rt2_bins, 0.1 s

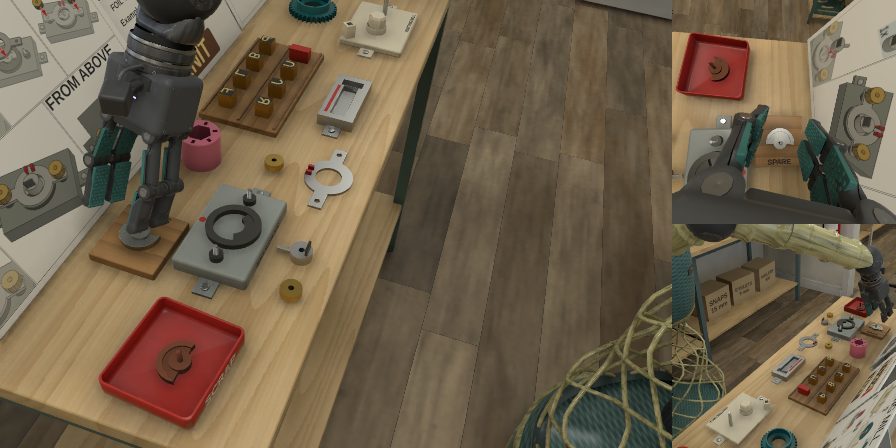R 908 -212 79, 33 31 -89, 68 -74 -1, 50. Camera 851 292 567, -23 -65 -73, -97 24 8

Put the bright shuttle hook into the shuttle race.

0 128 127 126 128 127 128 141
